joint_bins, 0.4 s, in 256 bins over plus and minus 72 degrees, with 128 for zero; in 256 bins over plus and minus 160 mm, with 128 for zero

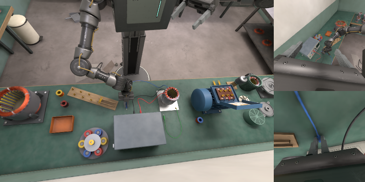R joints 53 27 -90 94 -52 -59 141, 524 -168 16, 48 -4 -88, 10 100 0, 11. L joints 116 46 -56 142 -64 7 -51, 390 85 625, 43 -75 -50, -90 -33 -29, 110. Torso joints 819. Base. Camera 807 -224 946, -38 16 -91, 19 98 9

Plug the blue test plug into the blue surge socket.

130 133 133 137 123 129 133 0 128 128 128 128 128 128 128 255 128 128 128 128
